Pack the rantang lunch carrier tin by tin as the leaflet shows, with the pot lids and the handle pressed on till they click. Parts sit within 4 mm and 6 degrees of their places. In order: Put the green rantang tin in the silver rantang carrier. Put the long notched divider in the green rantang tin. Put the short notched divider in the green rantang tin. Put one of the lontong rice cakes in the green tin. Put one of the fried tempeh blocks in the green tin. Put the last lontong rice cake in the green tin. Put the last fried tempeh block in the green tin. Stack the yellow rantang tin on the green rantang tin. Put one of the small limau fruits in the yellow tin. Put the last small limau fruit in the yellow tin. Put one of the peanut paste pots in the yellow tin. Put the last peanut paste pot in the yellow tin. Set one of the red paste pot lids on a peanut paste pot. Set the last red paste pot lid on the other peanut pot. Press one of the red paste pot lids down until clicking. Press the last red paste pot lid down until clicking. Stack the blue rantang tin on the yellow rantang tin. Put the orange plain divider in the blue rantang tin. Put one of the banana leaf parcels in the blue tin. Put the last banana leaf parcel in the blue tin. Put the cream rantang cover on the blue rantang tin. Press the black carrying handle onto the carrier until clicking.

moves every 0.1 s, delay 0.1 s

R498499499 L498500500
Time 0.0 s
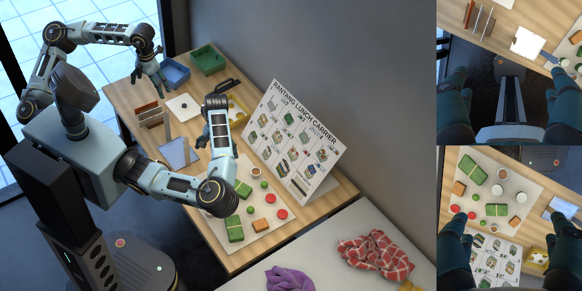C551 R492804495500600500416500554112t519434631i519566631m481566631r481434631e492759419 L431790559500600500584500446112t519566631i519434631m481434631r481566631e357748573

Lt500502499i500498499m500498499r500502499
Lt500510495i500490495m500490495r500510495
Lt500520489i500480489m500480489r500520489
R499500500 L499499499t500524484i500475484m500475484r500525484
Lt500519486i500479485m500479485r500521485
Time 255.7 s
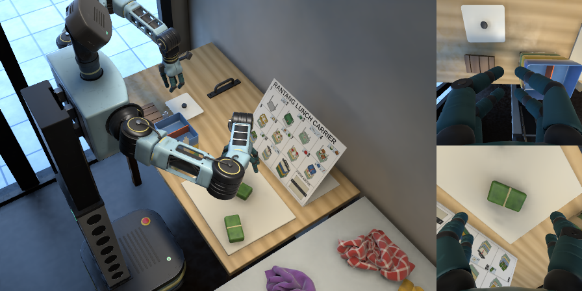C551 R513842505499600500405499530112t519435631i519565631m481565631r481435631e497760435 L449809587500600500556500417014t519515631i519485631m481485631r481515631e385744628

R506555497500527499500 L493471565500500500500
R505546497500522499500 L493471566
R503530498501514499500 L493471566
R501515499501507499500 L493472564
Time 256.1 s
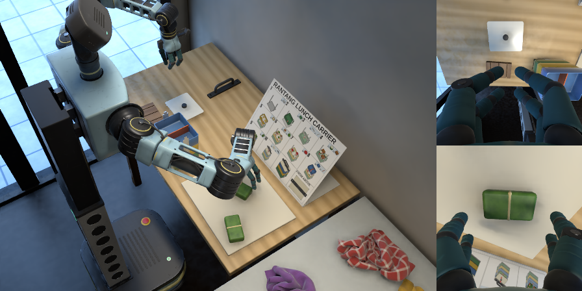C551 R516858504499600499416500555112t519435631i519565631m481565631r481435631e497767440 L447800610500600500556499417014t519515631i519485631m481485631r481515631e372742630

L493474558
R499500499 L494478550
L495486533
R500499499 L497493517
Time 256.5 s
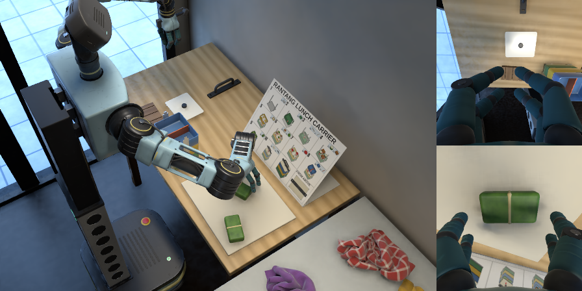C551 R516860504500600500417500556112t519435631i519565631m481565631r481435631e497767440 L445792627500600499556499417014t519515631i519485631m481485631r481515631e368741629

hold
hold
hold
hold
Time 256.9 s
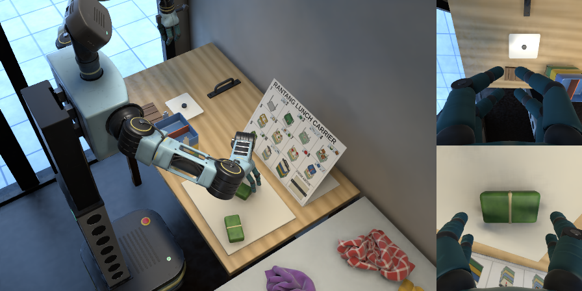C551 R516859504500600500417500556112t519435631i519565631m481565631r481435631e497767440 L445792629500600500556500417014t519515631i519485631m481485631r481515631e368741629

hold
R499499500
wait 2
R498507500
R498515501
R498521500
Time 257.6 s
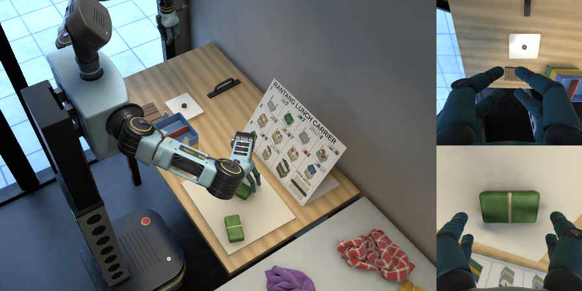C551 R515861505500600500417500556112t519435631i519565631m481565631r481435631e497768440 L445792629500600500556500417014t519515631i519485631m481485631r481515631e368741629

R499522500
R499519499
R499515499
hold
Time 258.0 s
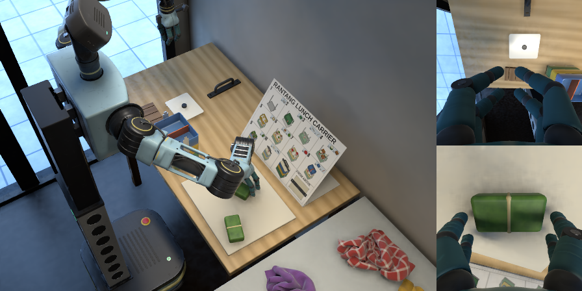C551 R515868505500600500417500556112t519435631i519565631m481565631r481435631e497772443 L445792629500600500556500417014t519515631i519485631m481485631r481515631e368741629

L499499499
hold
hold
Rt500513501i500488500m500488500r500511500
hold
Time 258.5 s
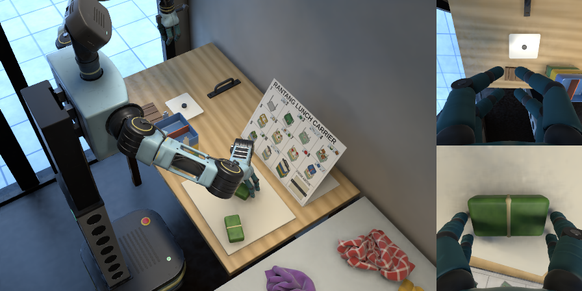C551 R515869505500600500417500556110t519437631i519563631m481563631r481437632e497772443 L445792629500600500556500417014t519515631i519485631m481485631r481515631e368741629

Ri500489500m500489500r500511500
Rt500499500i500499501m500499501r500500501
Rt500501501i500494503m500498502r500502502
hold
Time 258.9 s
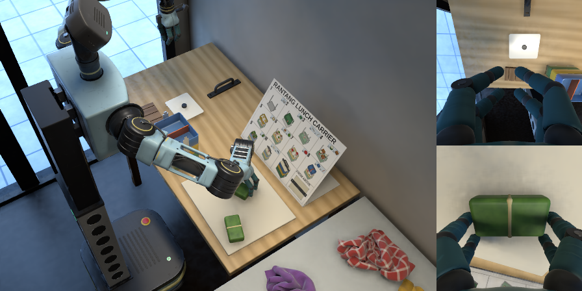C551 R515869505500600500417500556098t519443631i519558632m481555632r481444632e497772443 L445792629500600500556500417014t519515631i519485631m481485631r481515631e368741629

R499492500t500507500i500490501m500493500r500507500
R498480501m500494500
R493465506500496500500t500507501
R484453513500491500500i500492501r500502500
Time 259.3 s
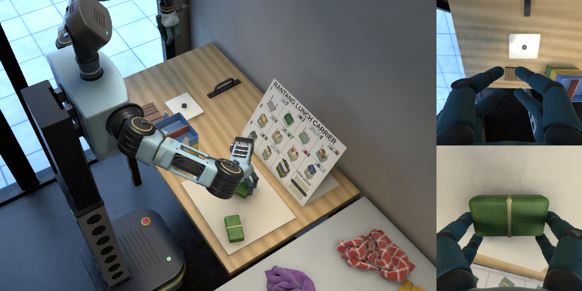C551 R515864505500600500417500555095t519445631i519556632m481548633r481451633e497770441 L445792629500600500556500417014t519515631i519485631m481485631r481515631e368741629

R475447521500485500500
R467448528500481500500e507483508
R462451532499478501500
R460455535499476501500
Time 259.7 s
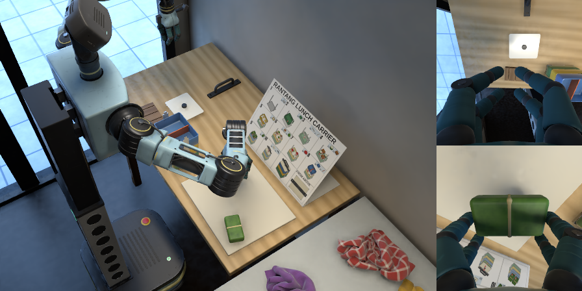C551 R505847514501600501408500538093t519446632i519555632m481548633r481452633e499764442 L445791629500600500556500417014t519515631i519485631m481485631r481515631e368741629

R459457535499476501500
R459459536500476500500
R458460536500476501500
R457461536500476501500
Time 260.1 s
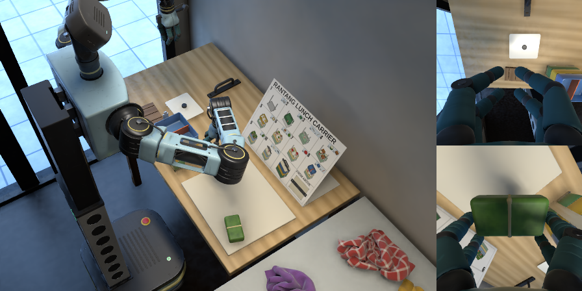C551 R492832526501600500401500511093t519446632i519555632m481548633r481452633e501761452 L445792629500600500556500417014t519515631i519485631m481485631r481515631e368741629

R455463536500476501500e505489545
R452467537500476500500e502490550
R449473537500477500500e499490553
R445480537500478500500
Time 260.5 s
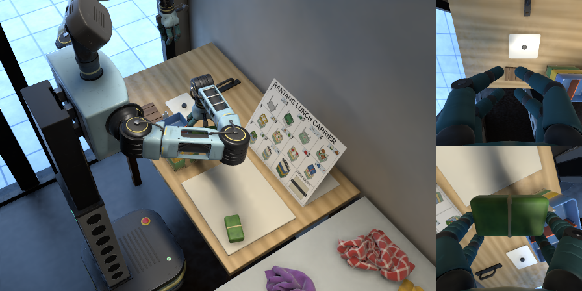C551 R476821539500600500402500482093t519446632i519555632m481548633r481452633e503758468 L445792629500600500556500417014t519515631i519485631m481485631r481515631e368741629

R443487536500478501500
R441493535500478501500
R442501534501479501500
R445510532501481501500
